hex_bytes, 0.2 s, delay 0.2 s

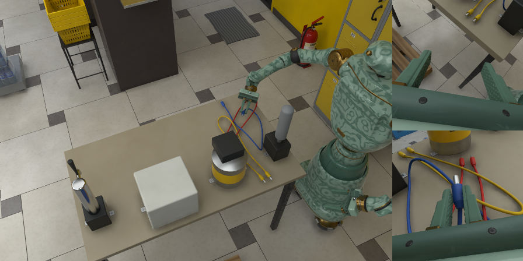R 225 1465 1278, -33 35 -88, -94 -13 30, 17. L 553 1393 686, -70 57 42, 52 0 85, 78. Base. Camera 1564, -2 79 62, 100 3 0

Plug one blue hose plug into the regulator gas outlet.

8596D18AD9B2797776FEE8008008008008008004B1800800800
